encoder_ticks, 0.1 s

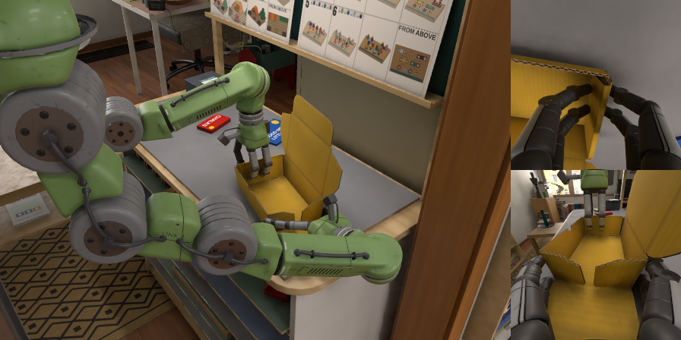R joints 23 10 43 20 114 -127 23, 533 -137 43, 8 96 -27, 100 -8 0, 126, tips 18 -81 144, 18 74 146, -18 74 146, -18 -78 144. L joints -16 6 54 46 49 -133 -31, 552 68 48, 1 0 -100, 10 100 0, 17, tips 19 20 146, 18 -13 145, -18 -16 147, -18 14 146. Torso joints 668. Base. Camera -8 -737 718, 48 68 -56, 81 -59 -2
2306,2163,2540,2271,3349,603,2311,126,18,-81,144,18,74,146,-18,74,146,-18,-78,144,1872,2115,2659,2573,2600,539,1691,17,19,20,146,18,-13,145,-18,-16,147,-18,14,146,668,0,0,2048

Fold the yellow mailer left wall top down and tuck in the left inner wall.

2304,2154,2546,2278,3345,614,2312,124,19,-75,146,18,74,146,-18,74,147,-18,-78,144,1869,2118,2644,2583,2605,537,1696,15,18,18,145,18,-13,145,-18,-13,146,-18,-1,140,667,0,0,2048
